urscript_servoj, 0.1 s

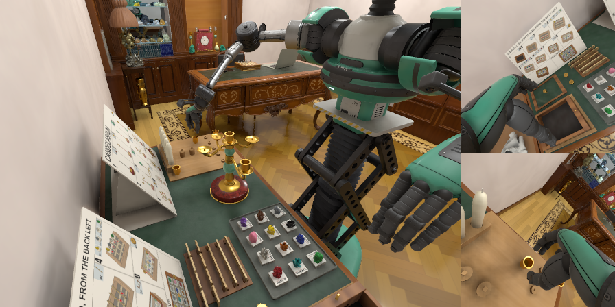R joints 93 55 -124 88 56 -76 126, 488 -429 94, -1 -1 -100, 18 -98 1, 42, tips 14 18 124, 24 75 125, 6 76 125, -10 40 66, -22 39 59. L joints 121 107 -110 123 76 -66 18, 395 430 315, 0 1 -100, -100 0 0, 96, tips 15 12 123, 21 -106 124, 4 -106 125, -13 -107 122, -28 -104 102. Torso joints 342. Base. Camera 734 544 579, -34 -77 -53, -91 41 0
servoj([1.6146, 0.9624, -2.1633, 1.5312, 0.9812, -1.3212, 2.2054]) # right
rq_move(143) # right
set_thumb([0.014, 0.018, 0.124]) # right
set_index([0.024, 0.075, 0.125]) # right
set_middle([0.006, 0.076, 0.125]) # right
set_ring([-0.010, 0.040, 0.066]) # right
set_little([-0.022, 0.039, 0.059]) # right
servoj([2.1189, 1.8720, -1.9178, 2.1446, 1.3277, -1.1535, 0.3124]) # left
rq_move(0) # left
set_thumb([0.015, 0.012, 0.123]) # left
set_index([0.021, -0.106, 0.124]) # left
set_middle([0.004, -0.106, 0.125]) # left
set_ring([-0.013, -0.107, 0.122]) # left
set_little([-0.028, -0.104, 0.102]) # left
set_torso([0.342])
set_base([0.000, 0.000, 0.0000])

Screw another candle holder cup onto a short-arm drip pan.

servoj([1.5350, 0.9592, -2.1128, 1.4827, 0.9469, -1.2945, 2.1976]) # right
rq_move(142) # right
set_thumb([0.015, 0.018, 0.124]) # right
set_index([0.024, 0.076, 0.125]) # right
set_middle([0.006, 0.075, 0.125]) # right
set_little([-0.021, 0.040, 0.059]) # right
servoj([2.1171, 1.8730, -1.9205, 2.1437, 1.3265, -1.1501, 0.3112]) # left
set_torso([0.343])
set_base([0.000, 0.000, 0.0001])
